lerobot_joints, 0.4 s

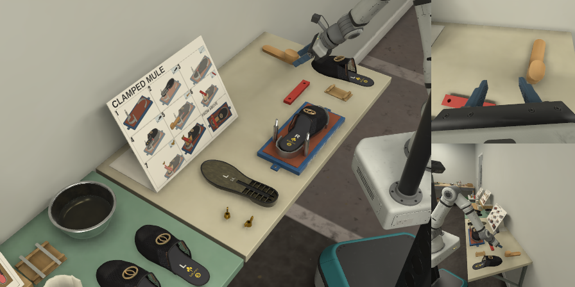R joints -18 27 121 97 27 51, 561 269 81, 35 60 -72, 86 -52 -1, 62. Torso joints 474. Base. Camera -956 851 1156, 72 -13 -68, -18 -98 0
{"j1.pos": -17.9, "j2.pos": 26.8, "j3.pos": 120.9, "j4.pos": 96.8, "j5.pos": 27.5, "j6.pos": 50.7, "grip.pos": 56, "t1.pos": 474.4, "forward.pos": 0.0, "left.pos": 0.0, "turn_left.pos": 0.0}

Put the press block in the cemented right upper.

{"j1.pos": -19.0, "j2.pos": 31.0, "j3.pos": 113.8, "j4.pos": 105.6, "j5.pos": 15.4, "j6.pos": 56.6, "grip.pos": 56, "t1.pos": 474.4, "forward.pos": 0.0, "left.pos": 0.0, "turn_left.pos": 0.0}
